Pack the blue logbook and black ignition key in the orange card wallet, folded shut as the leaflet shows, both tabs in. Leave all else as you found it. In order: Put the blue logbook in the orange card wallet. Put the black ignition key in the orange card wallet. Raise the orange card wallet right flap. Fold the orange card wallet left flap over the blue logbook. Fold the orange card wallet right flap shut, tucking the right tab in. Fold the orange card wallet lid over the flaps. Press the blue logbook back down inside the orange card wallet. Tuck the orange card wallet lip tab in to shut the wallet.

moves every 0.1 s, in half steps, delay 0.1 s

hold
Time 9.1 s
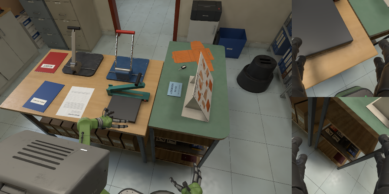C553 R540743301486554583583461540126t518426647i518574647m482574647r482426647e472714246 L442743387558564551577478440126t518574647i518426647m482426647r482574647e415713279

L501500498
Re500498500 Le499514502
hold
R499500497
hold
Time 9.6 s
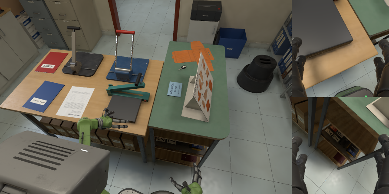C553 R540743301486554583583461540126t518426647i518574647m482574647r482426647e472714246 L442743387558564551577478440126t518574647i518426647m482426647r482574647e415714279

Re500498500 Le499510502
hold
hold
hold
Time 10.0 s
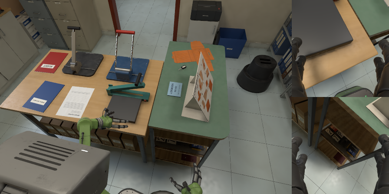C553 R540743301486554583583461540126t518426647i518574647m482574647r482426647e472713246 L442743386558564551577478440126t518574647i518426647m482426647r482574647e415716279

B500499502
B502497507
B504494516
R503500499 B506491525
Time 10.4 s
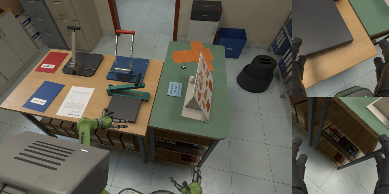C553 R539743302485554583582461541126t518426647i518574647m482574647r482426647e473713247 L441743386557564551578478441126t518574647i518426647m482426647r482574647e416716279

B509488534
B511485542
B513482551
B515479558
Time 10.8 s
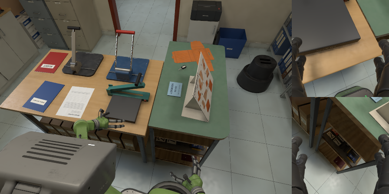C553 R540743311477554581578461548126t518426647i518574647m482574647r482426647e478713249 L434743386552564556582478448126t518574647i518426647m482426647r482574647e418716277

B517477565
B519475570
B520473575
B521472579
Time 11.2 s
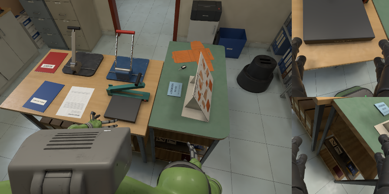C553 R537743331461554574567461563126t518426647i518574647m482574647r482426647e491713260 L418743383540564566592478466126t518574647i518426647m482426647r482574647e427716273

B522472582
B523471584
B523470584
B523470585
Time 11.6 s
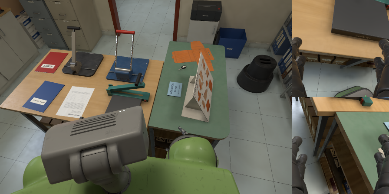C553 R529743354444554563550461578126t518426647i518574647m482574647r482426647e502713274 L401743375523564573597478489126t518574647i518426647m482426647r482574647e436716270

B523471584
B522471582
L498500499 B522472580
B520473575
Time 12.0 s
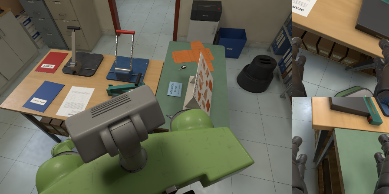C553 R518743372432554550532461586126t518426647i518574647m482574647r482426647e507713286 L388743366506564577597478510126t518574647i518426647m482426647r482574647e443716270

B519475570
B517477564
B515480558
B513482550
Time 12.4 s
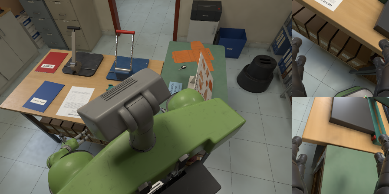C553 R501743388423554533511461591126t518426647i518574647m482574647r482426647e511713303 L376743352489564576592478532126t518574647i518426647m482426647r482574647e453716272

B511485542
B509488534
B506491526
B504494517
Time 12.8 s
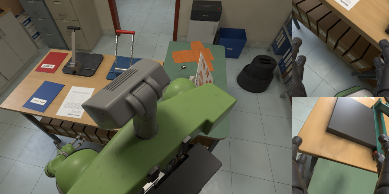C553 R492743394420554524501461592126t518426647i518574647m482574647r482426647e511713309 L372743345481564574588478542126t518574647i518426647m482426647r482574647e456716273

hold
hold
hold
hold
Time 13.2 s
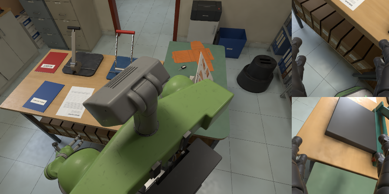C553 R490743396419554522499461592126t518426647i518574647m482574647r482426647e511713311 L371743343478564574587478544126t518574647i518426647m482426647r482574647e457716274

hold
hold
R509500509503502495500t500502500i500498500m500498500r500502500
R517498520509504487500t500505500i500495500m500495500r500505500
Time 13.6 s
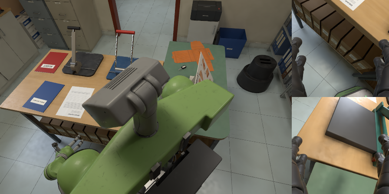C553 R490743396419554522499461592126t518426647i518574647m482574647r482426647e511713311 L371743343478564574587478544126t518574647i518426647m482426647r482574647e457716274

R530496538517508475500
R543496553520508465500t500503500i500498500m500498500r500502500
R553496567521504454500t500508502i500488503m500488503r500512503
R559496574521500450500t500501500i500499500m500499500r500501500
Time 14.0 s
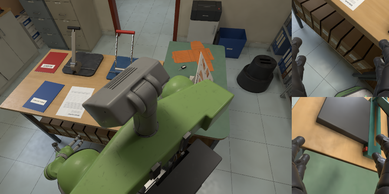C553 R496743403430564531495453588121t518431647i518569647m482569647r482431647e513715313 L371743343478564574587478544126t518574647i518426647m482426647r482574647e457716274

R561496578518492446500t500505501i500491502m500491502r500509502
R561496578514486446500t500513502i500479502m500479502r500521502
R561494580509478446500t500501500i500498500m500498500r500502500
R561496580506470447500t500494498i500510497m500510497r500490497
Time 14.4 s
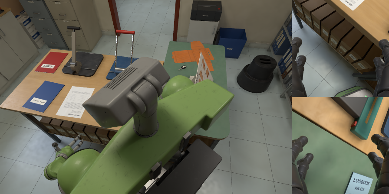C553 R510743421458583537468448579094t518442649i518553650m482553650r482447650e522720331 L371743343478564574587478544126t518574647i518426647m482426647r482574647e457716274

R561496580504464448500
R561496580502458447500
R561496580499450448500
R560496577497444449500r500499500
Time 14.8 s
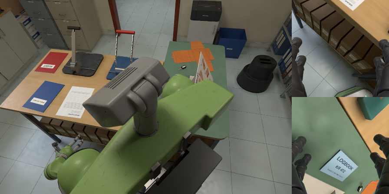C553 R524743438482594530431466563118t518433647i518567647m482567647r482433647e526719354 L371743343478564574587478544126t518574647i518426647m482426647r482574647e457716274

R556496571497442453500e508496596 Le500498500
R549498563497444458500
R536498545497458470500
R525496526499472479500
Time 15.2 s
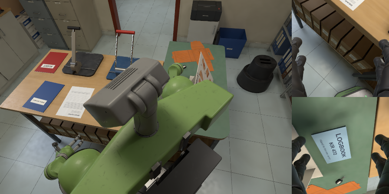C553 R535742453501597524405494530119t518433646i518567646m482567646r482432647e527717371 L371743343478564574587478544126t518574647i518426647m482426647r482574647e457715274

R513498509499486488500
hold
R499498497
hold
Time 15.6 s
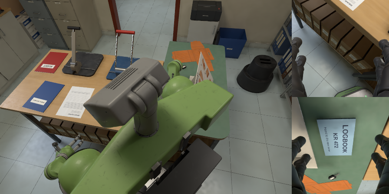C553 R538742455506597523402501522119t518433646i518567646m482567646r482433647e527717373 L371743343478564574587478544126t518574647i518426647m482426647r482574647e457715274

hold
hold
hold
R500498496
hold
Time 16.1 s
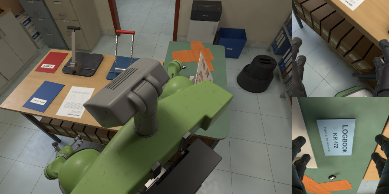C553 R537742455506597523402500522119t518433646i518567646m482567646r482433647e527717373 L371743343478564574587478544126t518574647i518426647m482426647r482574647e457715274

hold
hold
R506510510495500502500e504486509 Le503486499
R511526523489500504500e507480526
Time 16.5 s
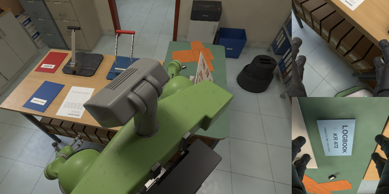C553 R538743456505597522402500522119t518433646i518567646m482567646r482433647e528717374 L371743343478564574587478544126t518574647i518426647m482426647r482574647e457715274

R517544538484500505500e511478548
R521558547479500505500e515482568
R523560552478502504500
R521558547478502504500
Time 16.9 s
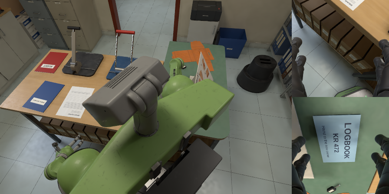C553 R541754465502600507402500522119t518433646i518567646m482567646r482433647e530712386 L371743343479564574587478544126t518574647i518426647m482426647r482574647e457714274

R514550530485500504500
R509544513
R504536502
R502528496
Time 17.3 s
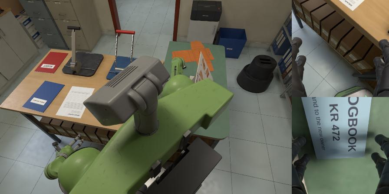C553 R544764469500600499402500522119t518433646i518567646m482567646r482433647e532709393 L371743343478564574587478544126t518574647i518426647m482426647r482574647e457714274

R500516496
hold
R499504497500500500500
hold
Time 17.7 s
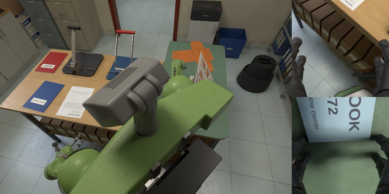C553 R544766469500600500402500522118t518433646i518568646m482568646r482432646e532710393 L371743343478564574587478544126t518574647i518426647m482426647r482574647e457714274

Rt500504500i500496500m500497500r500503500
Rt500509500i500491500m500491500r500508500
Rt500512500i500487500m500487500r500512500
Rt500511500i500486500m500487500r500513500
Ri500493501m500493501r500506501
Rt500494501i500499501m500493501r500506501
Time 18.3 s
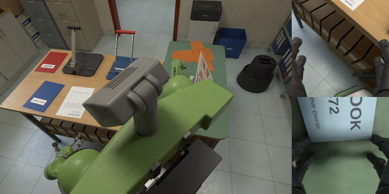C553 R543766469500600500402500522102t518442646i518560646m482557646r482442646e532710393 L371743343478564574587478544126t518574647i518426647m482426647r482574647e457714274

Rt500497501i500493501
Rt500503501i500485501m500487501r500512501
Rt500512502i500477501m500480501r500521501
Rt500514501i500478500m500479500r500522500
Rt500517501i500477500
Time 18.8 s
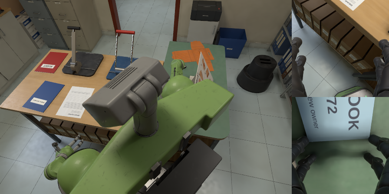C553 R543766469500600501402500522100t518439647i518555646m482547647r482451647e532710393 L371743343478564574587478544126t518574647i518426647m482426647r482574647e457714274

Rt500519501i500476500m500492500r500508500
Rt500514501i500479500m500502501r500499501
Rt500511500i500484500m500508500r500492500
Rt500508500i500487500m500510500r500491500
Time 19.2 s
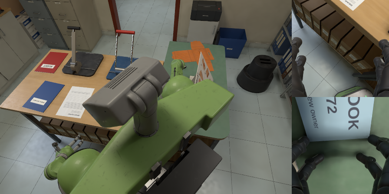C553 R544766469500600501402500522099t518439647i518555646m482538646r482460647e532710393 L371743343478564574587478544126t518574647i518426647m482426647r482574647e457714274

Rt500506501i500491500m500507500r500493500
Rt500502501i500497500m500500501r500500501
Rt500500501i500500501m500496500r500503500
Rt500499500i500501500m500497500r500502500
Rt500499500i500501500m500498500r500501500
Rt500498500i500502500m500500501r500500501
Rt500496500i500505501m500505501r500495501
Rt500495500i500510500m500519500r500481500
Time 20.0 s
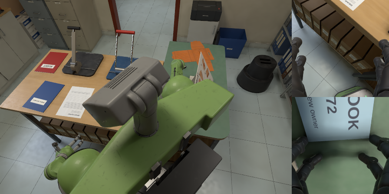C553 R543766469500600501402500522106t518436646i518558646m482542646r482457646e532710393 L371743343478564574587478544126t518574647i518426647m482426647r482574647e457714274

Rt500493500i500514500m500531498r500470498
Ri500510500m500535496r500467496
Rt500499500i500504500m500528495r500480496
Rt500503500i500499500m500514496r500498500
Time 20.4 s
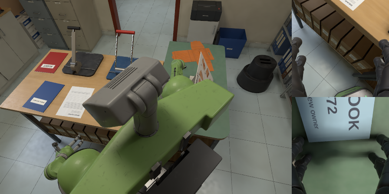C553 R544766469500600501402500522126t518429646i518571646m482568646r482430646e532710393 L371743343478564574587478544126t518574647i518426647m482426647r482574647e457714274

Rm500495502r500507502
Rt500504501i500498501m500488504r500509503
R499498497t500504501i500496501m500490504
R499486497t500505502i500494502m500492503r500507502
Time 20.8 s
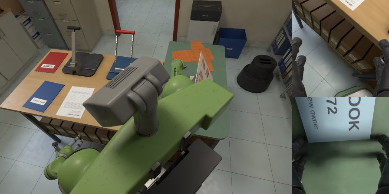C553 R544766469500600500402500522126t518430646i518572646m482572646r482430646e532710393 L371743343478564574587478544126t518574647i518426647m482426647r482574647e457714274

R498472495t500511503i500483504m500484505r500517504
R498464481t500518503i500473505m500473505r500527504
R494468463t500519502i500470503m500470503r500529502
R491478446500498500500t500491498i500511497m500510497r500487497
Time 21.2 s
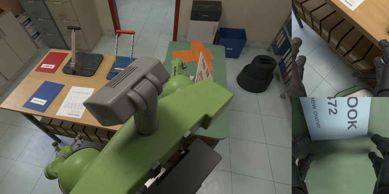C553 R543761467500600500402500522090t518446649i518552651m482552651r482450650e532710390 L371743343478564574587478544126t518574647i518426647m482426647r482574647e457714274

R489490436m500520495
R489496432497496501500t500484497
R490498435i500509497m500509497
R490498444t500498499r500497499
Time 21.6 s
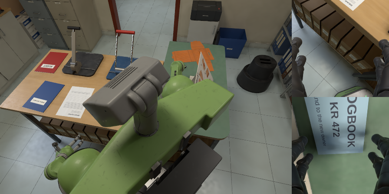C553 R541759456500600501402500520115t518434647i518565648m482564648r482435648e530714381 L371743343478564574587478544126t518574647i518426647m482426647r482574647e457714274

R494498454500498500500
R497498474t500500499
R499500488t500501500
hold
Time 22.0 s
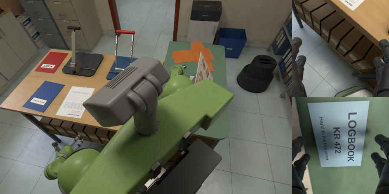C553 R540759447500600501402500519119t518432646i518567647m482567647r482433647e529716373 L371743343478564574587478544126t518574647i518426647m482426647r482574647e457714274

Rt500500501
R501500498
R501512498
R502526496
